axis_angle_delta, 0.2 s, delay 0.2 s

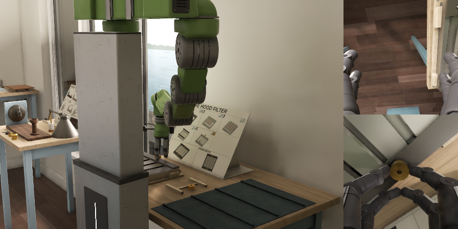R 341 283 59, 0 1 -100, 72 70 1, 24, tips 19 -21 147, 18 19 146, -18 7 142, -18 -7 142. L 270 552 148, 0 0 -100, -23 -97 0, 126, tips 18 74 147, 18 -74 147, -18 -74 147, -18 74 147. Base. Camera -861 -1152 626, 65 74 -20, 75 -66 0

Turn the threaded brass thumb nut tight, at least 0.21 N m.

right position: 0.6 1.0 0.0; rotation: -0.01 0.00 1.00 39.0; gripper: 3.6; thumb: 0.0 -0.5 -0.1; index: 0.0 0.6 0.0; middle: 0.0 1.3 0.3; ring: 0.0 -1.4 0.3
left position: 0.0 0.0 0.0
base: 0.0 0.0 0.0
